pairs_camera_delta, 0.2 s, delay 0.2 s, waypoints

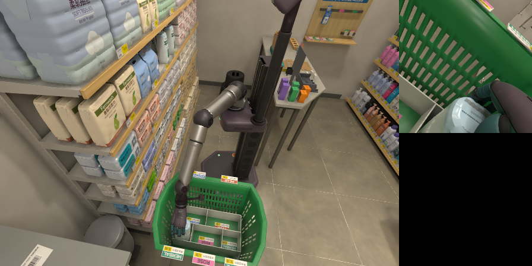R -86 497 1000, -2 72 69, -10 69 -72, 52, tips 16 12 124, 21 79 126, 4 79 126, -13 74 122, -28 106 100. Base. Camera 1702, 2 -72 -69

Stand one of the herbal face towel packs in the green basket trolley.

position x=+0 y=+3 z=+3 rotation rx=-1.0 ry=-0.1 rz=+0.3 grip=+35 thumb thumb_x=+0 thumb_y=-17 thumb_z=+0 index index_x=+0 index_y=+18 index_z=+0 middle middle_x=+0 middle_y=+18 middle_z=+0 ring ring_x=+0 ring_y=+24 ring_z=-1 little little_x=+0 little_y=-7 little_z=+5 | base forward=+0 left=+0 turn_left=+0.0
